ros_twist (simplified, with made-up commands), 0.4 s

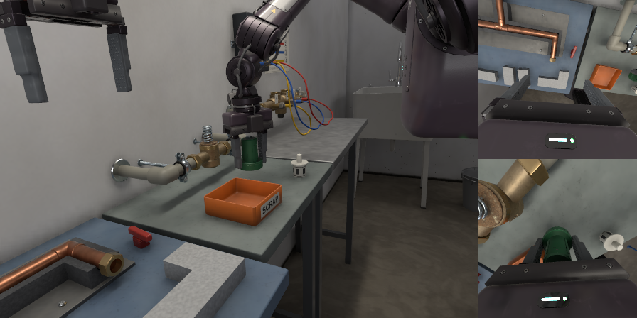R 454 -18 63, -1 -1 -100, -60 -80 1, 57. L 495 365 270, 0 0 -100, 0 -100 0, 110. Base. Camera 164 627 278, 43 -86 -28, -90 -43 -7

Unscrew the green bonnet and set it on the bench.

right_twist: {linear: {x: 0.000, y: -0.001, z: -0.099}, angular: {x: -0.02, y: 0.00, z: -0.31}}
right_gripper: {position: 0.043}
left_twist: {linear: {x: 0.000, y: 0.000, z: 0.000}, angular: {x: 0.00, y: 0.00, z: 0.00}}
left_gripper: {position: 0.110}
cmd_vel: {linear: {x: 0.000, y: 0.000}, angular: {z: 0.000}}
